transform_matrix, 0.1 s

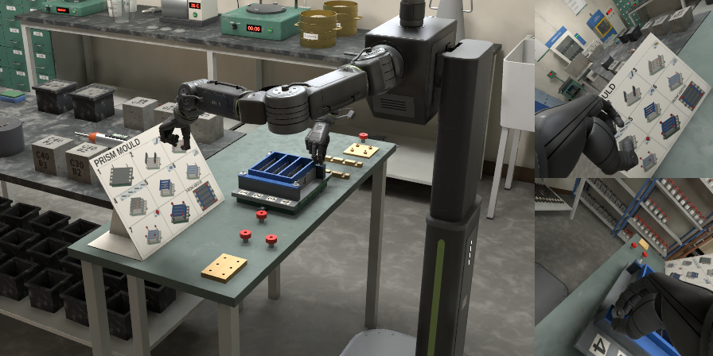R 345 -89 902, -2 -1 -100, 0 100 -1, 13, tips 12 26 105, 20 53 105, 5 50 105, -8 36 48, -19 35 44. L 533 404 1081, 0 -1 -100, -97 26 0, 11, tips 14 -23 91, 14 -56 92, 6 -37 62, -8 -34 56, -18 -33 50. Base. Camera -555 1891 1815, 44 -80 -41, -88 -48 -1
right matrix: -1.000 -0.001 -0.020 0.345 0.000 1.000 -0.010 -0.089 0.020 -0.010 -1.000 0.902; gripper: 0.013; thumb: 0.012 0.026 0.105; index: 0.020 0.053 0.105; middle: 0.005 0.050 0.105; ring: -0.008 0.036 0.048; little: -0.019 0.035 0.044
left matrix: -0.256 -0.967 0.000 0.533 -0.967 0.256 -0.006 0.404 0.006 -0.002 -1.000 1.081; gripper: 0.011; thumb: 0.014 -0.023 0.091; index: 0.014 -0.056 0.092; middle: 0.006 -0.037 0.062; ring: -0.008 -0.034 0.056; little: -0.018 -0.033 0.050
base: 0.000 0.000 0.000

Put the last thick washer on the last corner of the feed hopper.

right matrix: -1.000 0.000 -0.019 0.345 0.000 1.000 -0.010 -0.089 0.019 -0.010 -1.000 0.899; gripper: 0.000; thumb: 0.014 0.033 0.102; index: 0.020 0.048 0.104; middle: 0.005 0.049 0.104; ring: -0.009 0.036 0.048; little: -0.018 0.035 0.044
left matrix: -0.256 -0.967 0.001 0.533 -0.967 0.256 -0.006 0.404 0.005 -0.002 -1.000 1.080; index: 0.014 -0.057 0.092; ring: -0.008 -0.034 0.055
